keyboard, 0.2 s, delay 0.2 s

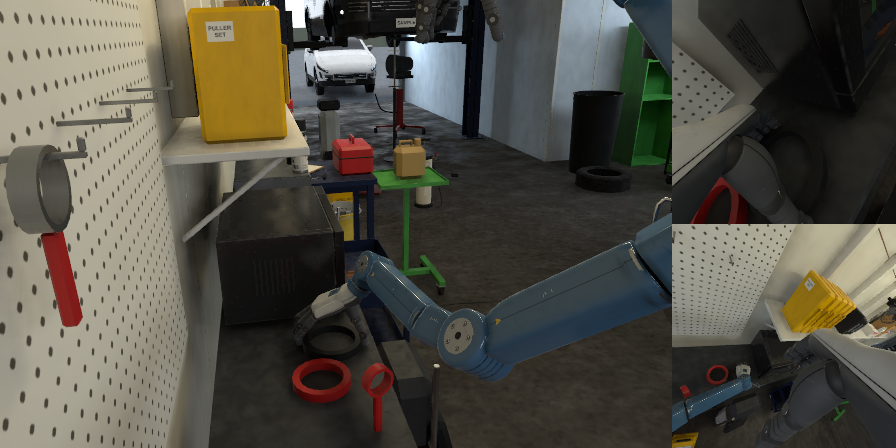R 247 16 1130, 0 100 0, -81 0 59, 136, tips 21 -15 175, 30 148 177, 6 149 178, -18 150 173, -40 147 146. L -35 836 1302, -1 100 1, 96 1 -27, 136, tips 21 23 169, 30 -158 171, 6 -161 169, -18 -156 169, -40 -154 141. Camera 851, -1 35 94, 100 3 0

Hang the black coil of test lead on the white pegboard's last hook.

L> r3 x1
